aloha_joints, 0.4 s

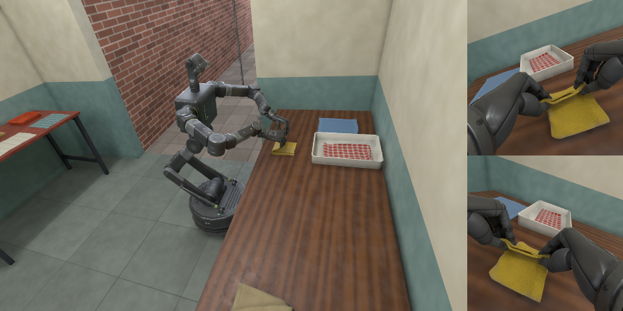R joints 85 37 -97 104 26 -48 100, 577 -45 86, 24 40 -89, 97 0 26, 0, tips 15 38 125, 22 52 126, 1 51 126, -13 47 121, -28 49 109. L joints 72 37 -80 104 27 -52 86, 577 47 86, 24 -40 -89, -97 0 -26, 0, tips 11 -39 125, 22 -51 126, 1 -52 127, -12 -43 120, -28 -49 109. Torso joints 252. Base. Camera 818 -1388 986, -33 75 -58, 94 31 -13
[1.263, 0.652, -1.400, 1.818, 0.466, -0.913, 1.503, 0.00, 0.011, -0.039, 0.125, 0.022, -0.051, 0.126, 0.001, -0.052, 0.127, -0.012, -0.043, 0.120, -0.028, -0.049, 0.109, 1.488, 0.647, -1.693, 1.817, 0.447, -0.841, 1.742, 0.00, 0.015, 0.038, 0.125, 0.022, 0.052, 0.126, 0.001, 0.051, 0.126, -0.013, 0.047, 0.121, -0.028, 0.049, 0.109, 0.252, 0.000, 0.000, 0.000]

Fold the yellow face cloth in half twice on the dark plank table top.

[1.314, 0.597, -1.421, 1.663, 0.682, -0.887, 1.385, 0.00, 0.019, -0.076, 0.106, 0.018, -0.029, 0.115, 0.005, -0.038, 0.119, -0.012, -0.044, 0.120, -0.028, -0.050, 0.109, 1.539, 0.591, -1.728, 1.660, 0.715, -0.768, 1.593, 0.00, 0.020, 0.076, 0.105, 0.019, 0.029, 0.115, 0.004, 0.040, 0.120, -0.013, 0.048, 0.122, -0.028, 0.049, 0.109, 0.252, 0.000, 0.000, 0.000]
